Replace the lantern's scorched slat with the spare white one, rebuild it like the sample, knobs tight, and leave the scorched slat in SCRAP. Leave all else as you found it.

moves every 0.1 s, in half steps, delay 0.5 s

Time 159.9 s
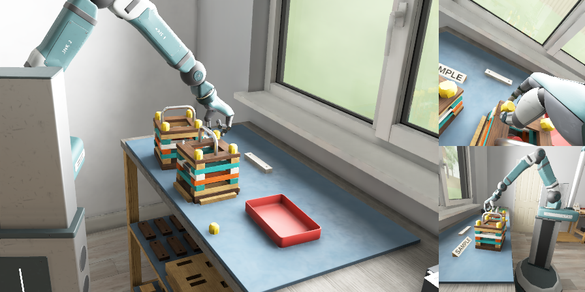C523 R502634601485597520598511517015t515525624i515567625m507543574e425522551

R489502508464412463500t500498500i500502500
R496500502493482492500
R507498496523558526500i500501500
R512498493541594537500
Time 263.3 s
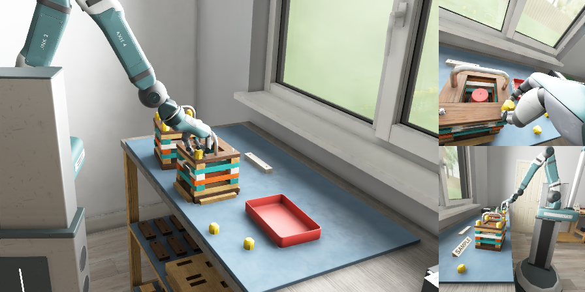C523 R489636562502597524600499495010t515528624i515564624m506544571e412512534

R507496496533552523500t498499500
R509496491558586530500
R503498489564594522500t500507499i501497500m500500503
R499502487569594510500t502523493i503482494m500500501
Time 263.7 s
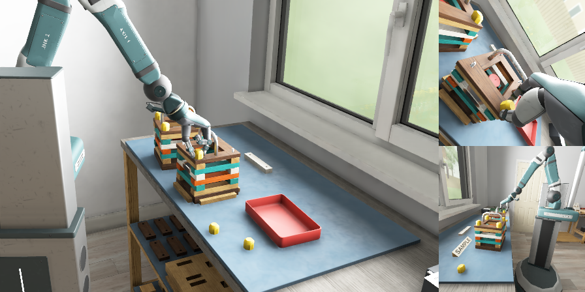C523 R489636562516597480580499560011t517528624i516563624m506544570e411512536

R498504488562580500500t504536485i505469486m500500497
R501500497512516500500t505535486i505469486m500500497
R504498507457448501500t506535485i505468485m500500497
R504496511433414494500t506537484i504467483m500500497
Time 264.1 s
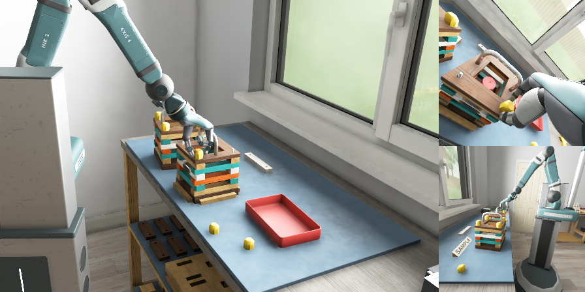C523 R489635562501600502596498526015t515525624i515566624m506544571e411512535

R500498512432404485500t504530488i504473488m500500498
R495500512434404472500t499511497i502491497m500500501
R491500509446418468500t497499500i501501501
R499498503489482492500t495498500i501503501
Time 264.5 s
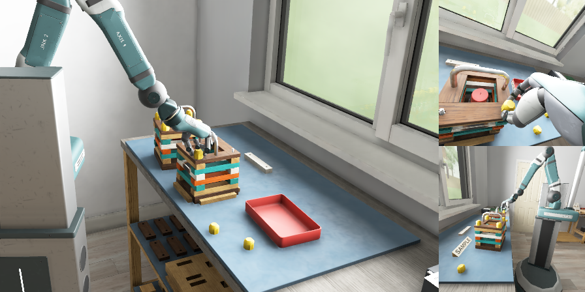C523 R489636562502597524600499495010t514528623i517563624m506544570e412512534

R507496496532550521500t496498500i500502500
R509498491558586530500
R506500490564594522500t500507499i499496499m500500504
R500500488569594510500t503524493i502480494m500500502
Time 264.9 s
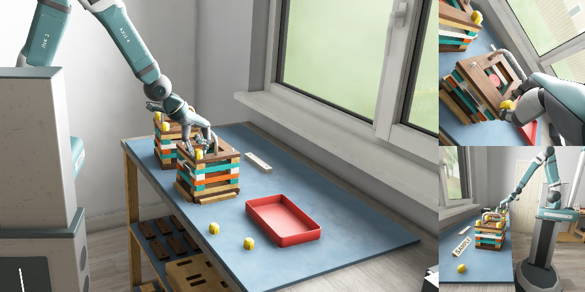C523 R489636562516597480580499559011t519528624i516564624m506544569e411512536

R498502488562578500500t505538485i505467486m500500498
R500500496512516500500t506541481i506464481m500500497
R503496505457448501500i506464481m500500497
R503494510434414493500m500500497
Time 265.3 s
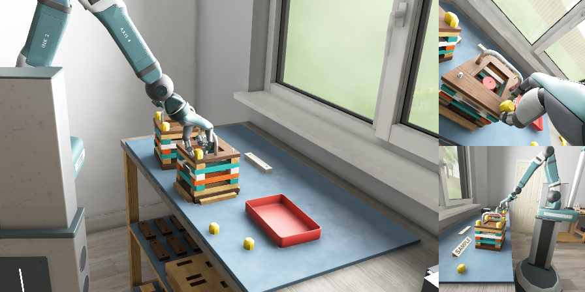C523 R489635562501600502597498526015t514525624i517566624m506544570e411512535

R500496512432404485500t504531487i505472487m500500498
R495498512434404472500t500511497i501490497m500500501
R494498510446418468500t498499500i500501500
R499498503489482492500t497497500i500503500
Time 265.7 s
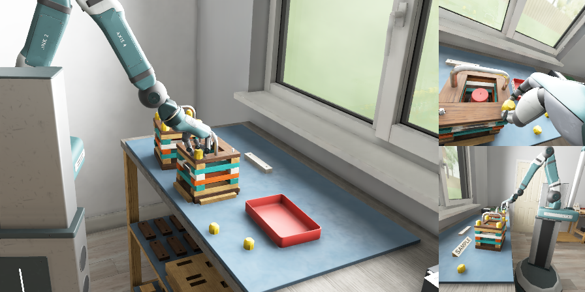C523 R489636562502597524600499495009t515529624i516563624m506544569e412512534

R507496496532550521500
R510496492558584530500
R504498491564594522500t500508499i500497500m500500505
R499500487569594510500t503525493i503481494m500500503
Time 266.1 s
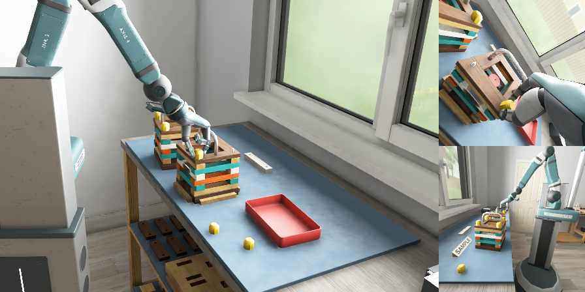C523 R489636562516597481581498559010t517528624i515564624m507544568e411512536

R498502488562578500500t505538485i506468486m500500499
R501500497512516500500t506541480i506464481
R504496507458448502500t506535485i505469486m500500497
R503496510434414495500t504528490i504476491m500500497
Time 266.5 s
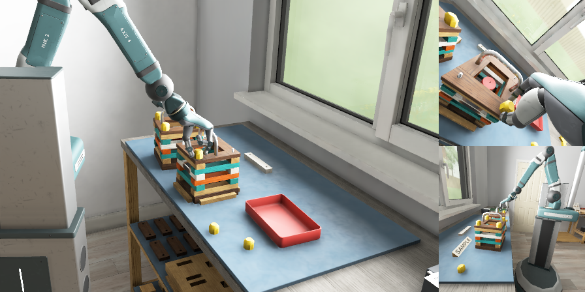C523 R489635562501600502597498526015t514524624i515566624m506544569e412512535

R500496512432404485500t503520494i502482494
R495498512436404471500t500508498i501494498m500500501
R494500510445416466500t498500500i501501500
R499498503487480493500t497498499i500503500
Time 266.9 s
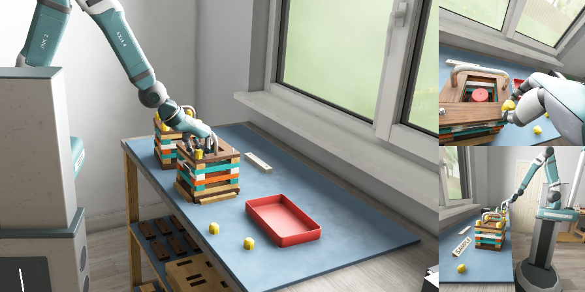C523 R489636562502597524600499495009t514529624i516564624m507544570e412512534

R507496496533552523500
R510498492558586530500t499500499
R504500491564594522500t501500501i499497501m500500505
R499500489569594510500t502507499i500496499
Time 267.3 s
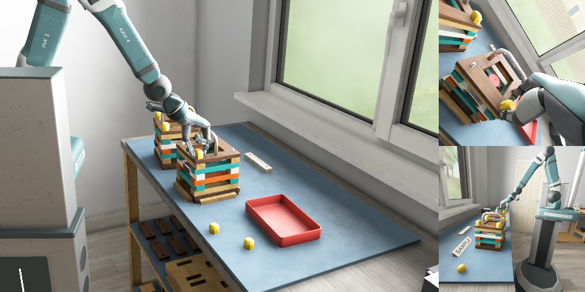C523 R489636562516597481581498559011t516528624i516564625m507544568e411512536

R496502489562580500500t504524493i503481493m500500501
R500500496512516500500t505536485i506469485m500500497
R503498505457448501500
R503496510434414493500t504530488i505473488m500500497
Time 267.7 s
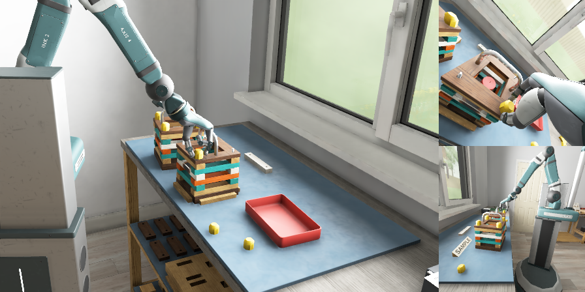C523 R490635562501600502596499526016t513524624i516567625m507544570e412512535

R500496512432404485500t502525491i504478491
R495498512434404472500t499509498i501492498m500500501
R491500509441412464500t498499500i500501500
R494500506463444475500t498498500i500502500
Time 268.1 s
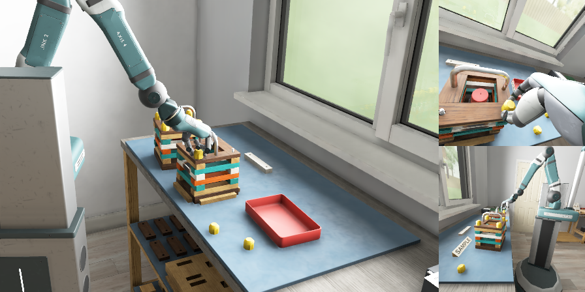C523 R489636562502597524600499495010t515529623i515564624m507544571e412512534

R497498504
hold
R499500503500498500500
R501500502t499502499i500499500
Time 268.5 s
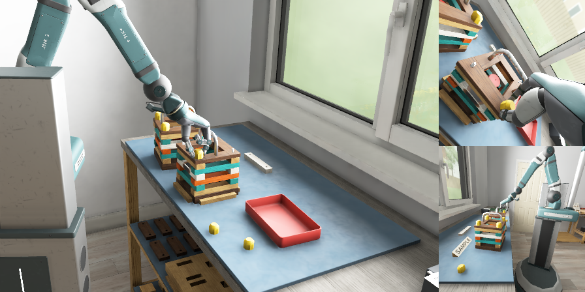C523 R489636562517597480580498560011t517528624i515564624m507543570e411512536

R502498499504506503500t499502499
R505498497524538519500
R510496492548572533500t499503499
R509496491560590531500
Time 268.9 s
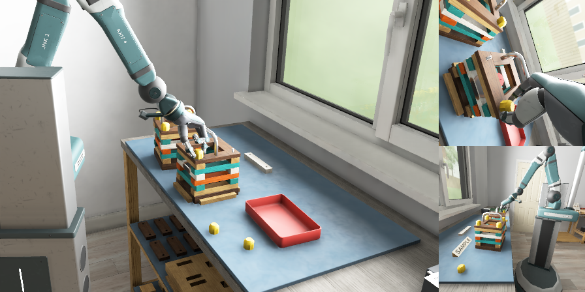C523 R489635562528592474569500572015t515525624i515566624m507544571e411512537

R505498488564594522500t501499501i500498501m499500503
R499502487569594510500t502506500i501497500
R498504488562580500500t503522494i503482494m499500500
R500500496512516500500t505536486i506468485m500500497
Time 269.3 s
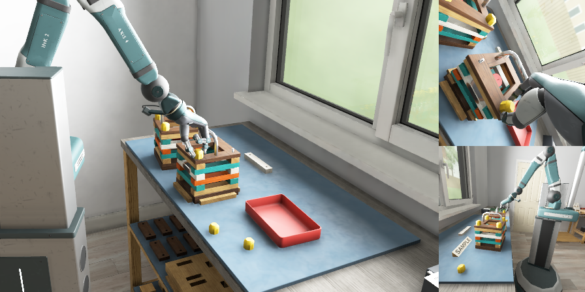C523 R489635562515597482582499558014t514525624i515566624m507544571e411512536

R503498505457448501500t504530488i504472487
R503496510433412494500t503524492i503477492m500500497
R499496510432404485500t501520494i503482494m500500498
R494498510436404471500t498507498i499494498m500500501
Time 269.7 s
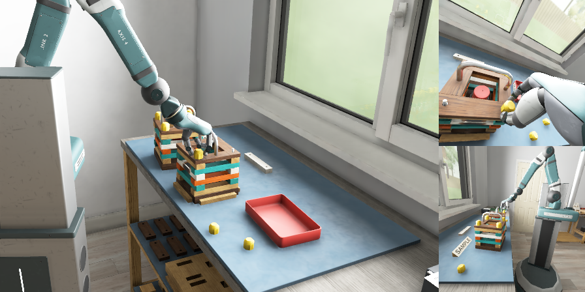C523 R489635562503596526600499492013t514526624i516565625m506543573e411512535

R493500508446418468500t496499500i500501500
R499498503489482492500t496497500i499502500
R509496495532550521500
R510496490556584531500
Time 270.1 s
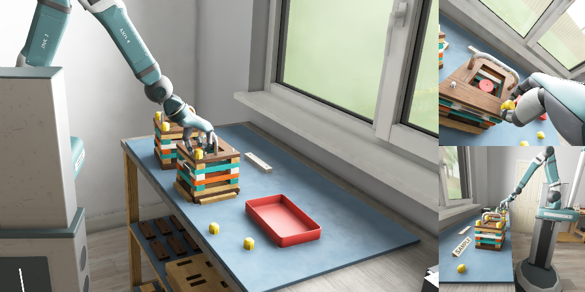C523 R489635562502600500596498529010t518529624i516563624m506543569e412512535

R506498490565594523500t499505500i501498500m500500503
R500500488569594510500t501518496i502486496m500500501
R498502488562578500500t503531489i505473489m500500498
R500500496513516499500
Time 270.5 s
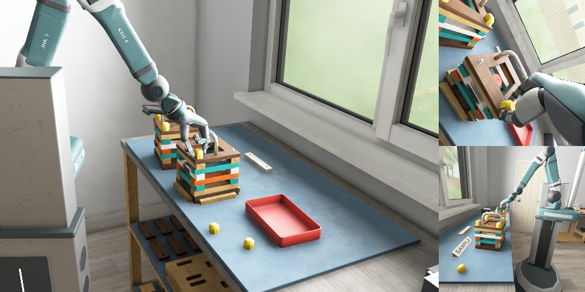C523 R489635562515597482582498557014t517526624i515566625m506543571e411512536

R504496507459448500500t503521493i502481493m500500497
R504494511434414493500t503522493i499479492m500500497
R501496513432404485500t503518495i500481493m500500498
R495498512434404472500t500507498i502494498m500500501
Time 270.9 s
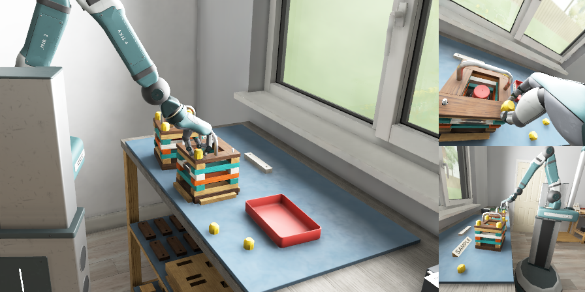C523 R489635562503597526600499493011t515527624i516564625m506543572e412512535

R493500508446418468500t498500499i503501500
R497498504489482492500t497499499i501503500
R506496499533552523500i501502500
R510496492558586530500
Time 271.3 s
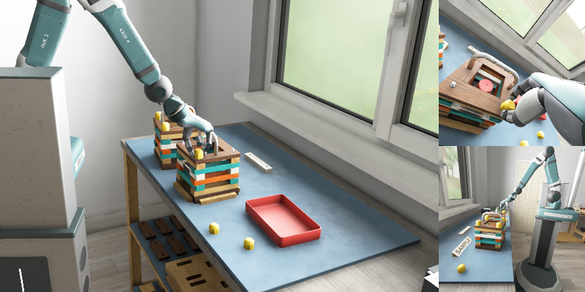C523 R489635562502600500596498529010t516528624i516563624m506543568e412512535

R505500488564594522500t501499501i497500501m500500505
R499502487569594510500t502506500i496497500
R498502488562580500500t503522494i499482494m500500501
R500500496512516500500t505538484i504467484m500500497
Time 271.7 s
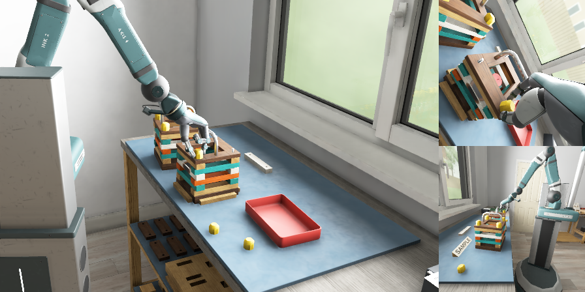C523 R489635562515597482582498558014t515526624i519566625m506543569e411512536

R504498507457448501500t506541481i507464481
R504494511434414493500t505540481m500500497
R500496512432404485500t503531488i504473488
R495498512434404472500t500511497i502490497m500500501
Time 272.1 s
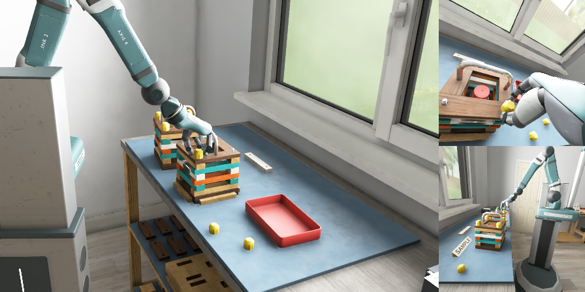C523 R489635562503596526600499492013t514526624i516565625m506543574e412512535

R493498508446418468500t499499499i501501500
R499496503489482492500t498498499i500502500
R507496496533550523500t498499500
R509496491558584530500
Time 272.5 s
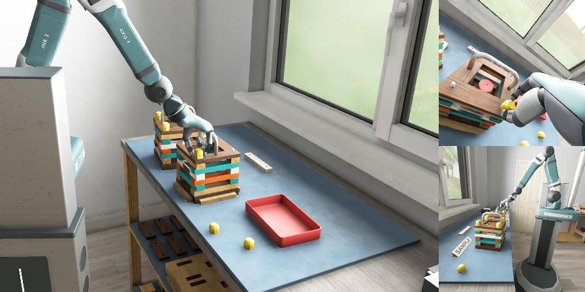C523 R489636562502600500596498528009t516529624i515563624m506543570e412512535

R505498488564594522500t501506500i500497500m500500503
R500500488569594510500t503523494i502482494m500500501
R496502489563578502500t505537485i505468485m500500497
R501500497512516500500t506540481i506464481m500500497
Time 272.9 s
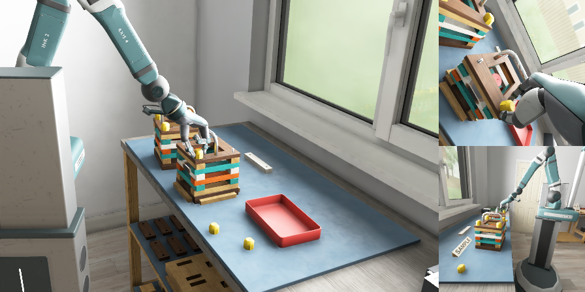C523 R489635562515597482582498557014t515525623i516565624m506543571e411512536

R504498507457448501500t507540481i507463480m500500497
R501496511434414493500t506536485i506467484m500500497
R500496512432404485500t504529489i504473488m500500498
R495498512434404472500t500510497i501490497m500500501
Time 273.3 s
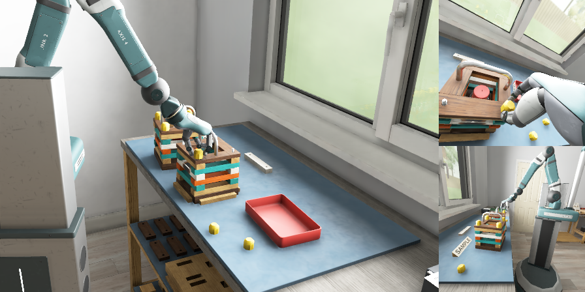C523 R489635562503596526600499492011t514528624i516564624m506543572e412512535

R491500509446418468500t498499499i499501500
R497498504489482492500t498498499i498503500
R507496496533552523500
R509496491558586530500t499500500i500501500
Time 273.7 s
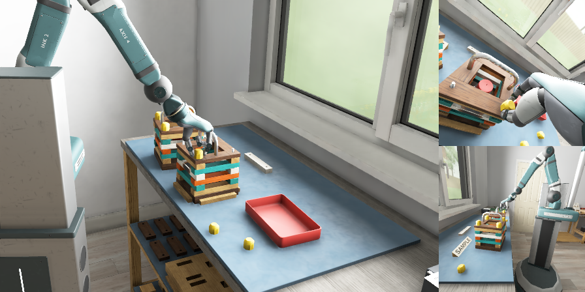C523 R489635562502600500596498529010t516529624i516563624m507543568e412512535

R506500490564594522500t502506500i500497500m500500504
R500502488569594510500t503523494i502481494m500500502
R498502488563580502500t506537485i505468485m500501499
R500500496512516500500t506538484i506467484m500500497
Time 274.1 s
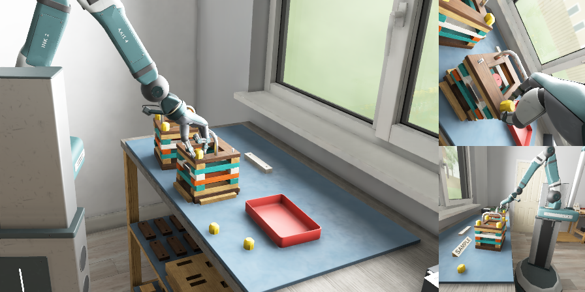C523 R489635562515597482582498558014t514525624i516566625m507543569e411512536

R503498505457448501500t505531488i505473488m500500497
R503494510433414494500t503526491i504477491m500500497
R500496512432404485500t501522493i504481493
R495498512434404472500t499508498i501493498m500500501
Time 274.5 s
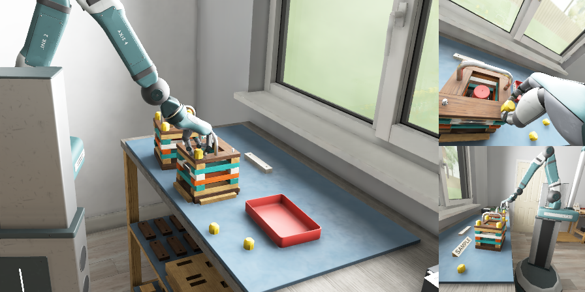C523 R489635562503596526600499492011t514528624i516564624m507543572e412512535

R492500511441412464500t499499500i497501500
R492500507463444475500t498498500i498503500
R499500503485478490500i499502500
hold
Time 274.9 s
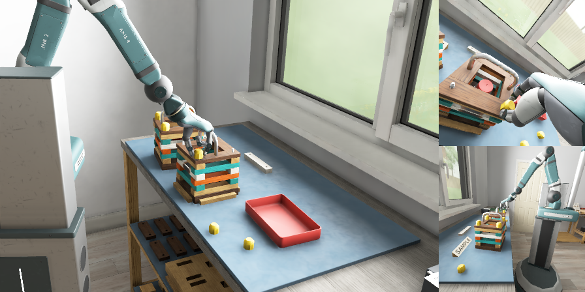C523 R489635562502600500596499528010t517528624i518563624m507544568e412512535

Ri499500500
Ri499499500
Rt499501499
R502498499514520508500
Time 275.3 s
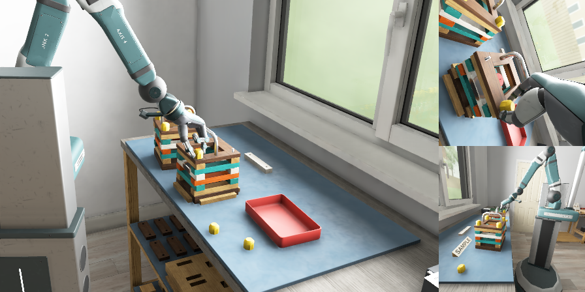C523 R489635562527593474570500572014t517526624i517566625m507544569e410512536

R506496494537556525500
R509496491555582534500
R508498489562592530500
R504500486566594516500t501510498i501491498m500500504
R499502485571592504500t503524493i504478492m500500501
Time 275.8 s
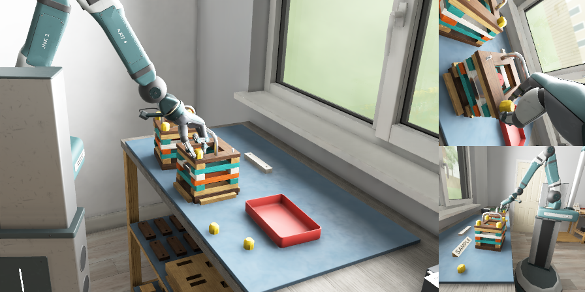C523 R489635562528592474569500572015t516525624i515566625m507544569e411512537

Rt504536485i506467484m500500498
R503498501482478501500t505537484i506465482
R505494509442426498500t506537484i506464481m500500497
R501494511432408489500t505537483i506464481m500500497
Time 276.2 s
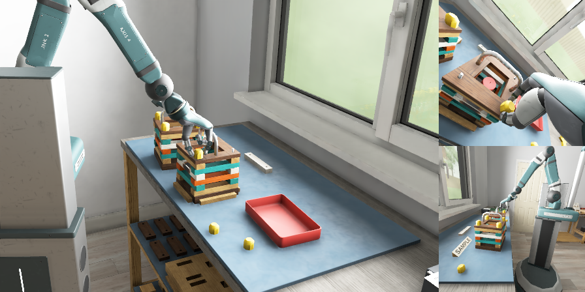C523 R489635562501600502596499526015t515525623i515566625m507544569e411512535

R497496511435404477500t502520494i503481493m500500499
R492498511438404466500t498500499i501501500m500500501
R494498506465446478500t497498499i500502500m500500502
R504496500512520509500
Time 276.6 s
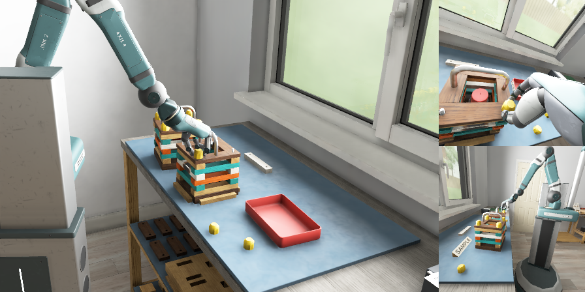C523 R489636562502597524600499495009t515529623i516563624m507543569e412512535

R508496493548572529500t498500500
R506498490561592528500
R502500487568594515500t502514498i501490497m499500505
R499502487571592504500t504529491i503475490m500500502
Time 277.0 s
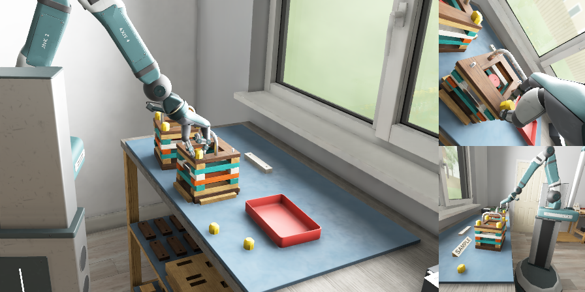C523 R489635562517597480580498560011t517528624i517563624m507543567e411512536

Rt506540483i506464482m500501498
R503498501482478501500i506465482m500500497
R503496510442426498500t506537484i507467484m500500497
R500496512432408489500t504530489i505473489m500500497
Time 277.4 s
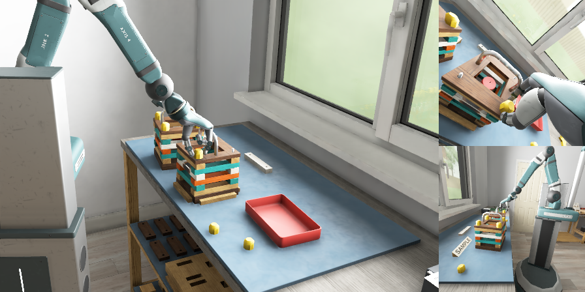C523 R489635562501600501596499526015t514525623i516565624m507544568e411512535

R495496512436406478500t501516496i502486496m500500499
R492500511438406466500t498500500i500500499m500500501
R495500507465448478500t498498500i500502500
R502496499513520511500t498498499
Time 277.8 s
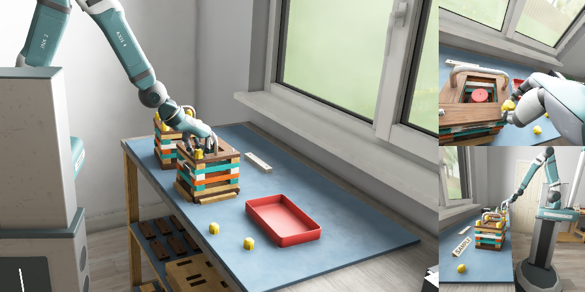C523 R489635562502597524600499495010t515528624i516563624m507544568e412512534

R508496493549574530500
R506498490563592527500
R502500487566594516500t501513498i501491498m500500505
R499502485571592504500t503528492i504478492m500500503
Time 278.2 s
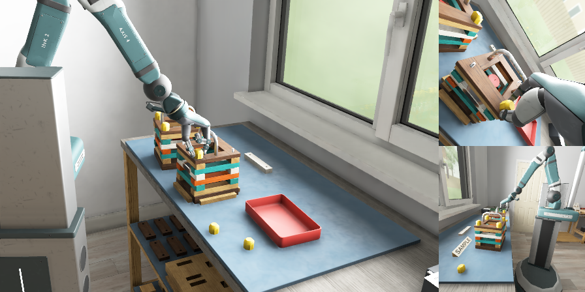C523 R489635562518596480579498561012t517527624i515564624m507544567e411512536

R498502492540552498500t505539484i506466484m500500499
R502500504482478501500t505539482i506465482
R505498509442426498500i505464481m500500497
R502496512432408489500t505539482i506464481m500500497
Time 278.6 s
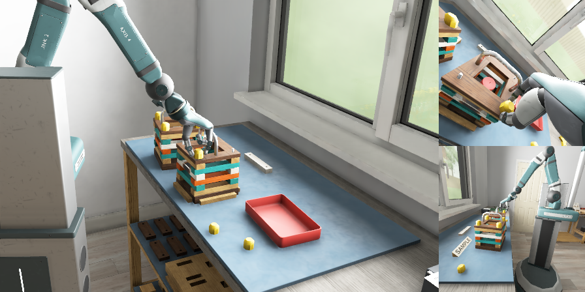C523 R489635562501600502596499526015t515524623i515566624m507544568e411512535

R497498511435404477500t502521493i502480493m500500499
R494500510436404467500t499500500i499500500m500500501
R496498505465446478500t498498500i500503500m500500502
R506498499514520508500
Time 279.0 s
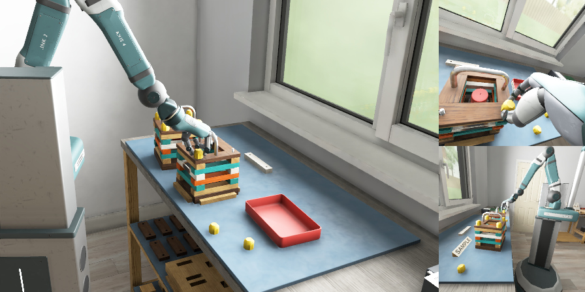C523 R489635562502597524600499495010t515529623i516564624m507544569e412512534

R511498494548572529500
R509498491561592528500
R502500487568594515500t500501500i499493501m499500506
R497502486570592503500t502516497i501490498m500500504
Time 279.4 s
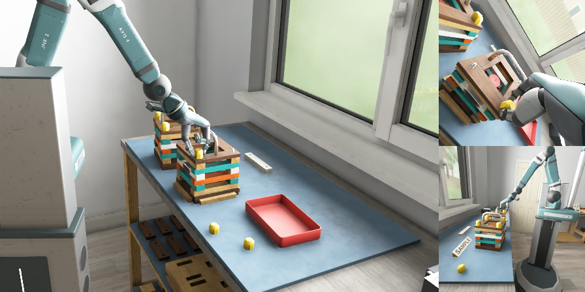C523 R489635562517597480580499560010t518528624i516564625m507544567e411512536

R498500492540550498500t504531489i504475490m500500501
R501498502482478501500t506541481i507465481m500500497
R505496509442426498500i505465481
R502494512432408489500t505540481i504464480m500500497
